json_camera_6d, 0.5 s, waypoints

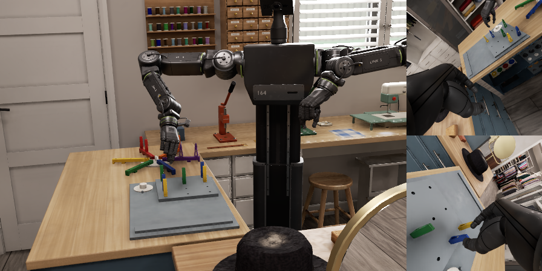R -114 84 1471, -17 98 7, 29 12 -95, 12, tips 13 22 104, 13 57 106, 6 36 62, -8 34 56, -18 33 50. L 340 -34 1362, 4 97 24, 95 -11 29, 12, tips 13 -22 105, 12 -57 106, 6 -37 62, -9 -33 56, -18 -33 50. Base. Camera 557, -4 -97 -24
{"right": {"position": [-0.114, 0.084, 1.471], "rotation": [0.941, 0.141, 0.308, 0.293, 0.118, -0.949], "gripper": 0.012, "thumb": [0.013, 0.022, 0.104], "index": [0.013, 0.057, 0.106], "middle": [0.006, 0.036, 0.062], "ring": [-0.008, 0.034, 0.056], "little": [-0.018, 0.033, 0.050]}, "left": {"position": [0.340, -0.034, 1.362], "rotation": [-0.309, -0.219, 0.925, 0.950, -0.109, 0.292], "gripper": 0.012, "thumb": [0.013, -0.022, 0.105], "index": [0.012, -0.057, 0.106], "middle": [0.006, -0.037, 0.062], "ring": [-0.009, -0.033, 0.056], "little": [-0.018, -0.033, 0.050]}, "base": [0.000, 0.000, 0.000]}

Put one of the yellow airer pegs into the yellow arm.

{"right": {"position": [-0.056, 0.075, 1.492], "rotation": [0.525, 0.013, 0.851, 0.851, -0.024, -0.524], "gripper": 0.011, "thumb": [0.013, 0.023, 0.104], "index": [0.013, 0.057, 0.106], "middle": [0.006, 0.036, 0.062], "ring": [-0.008, 0.034, 0.056], "little": [-0.018, 0.033, 0.049]}, "left": {"position": [0.339, -0.034, 1.362], "rotation": [-0.308, -0.218, 0.926, 0.951, -0.108, 0.291], "gripper": 0.012, "thumb": [0.013, -0.022, 0.105], "index": [0.012, -0.057, 0.106], "middle": [0.006, -0.037, 0.062], "ring": [-0.009, -0.033, 0.056], "little": [-0.017, -0.033, 0.050]}, "base": [0.000, 0.000, -0.001]}
